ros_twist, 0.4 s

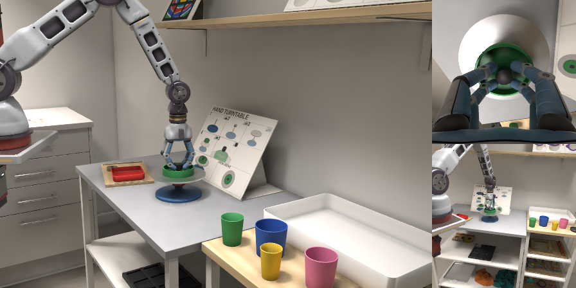R 722 111 111, 0 0 -100, 96 29 0, 22, tips 18 -19 146, 18 19 146, -18 18 147, -18 -19 146. Base. Camera 779 -1285 523, 5 97 -24, 100 -5 1

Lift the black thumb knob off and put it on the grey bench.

twist: {linear: {x: 0.000, y: 0.000, z: 0.000}, angular: {x: 0.00, y: 0.00, z: 0.00}}
gripper: {position: 0.008}
thumb: {thumb_x: 0.000, thumb_y: 0.013, thumb_z: 0.000}
index: {index_x: 0.000, index_y: -0.009, index_z: 0.000}
middle: {middle_x: 0.000, middle_y: -0.009, middle_z: 0.000}
ring: {ring_x: 0.000, ring_y: 0.014, ring_z: 0.000}
cmd_vel: {linear: {x: 0.000, y: 0.000}, angular: {z: 0.000}}
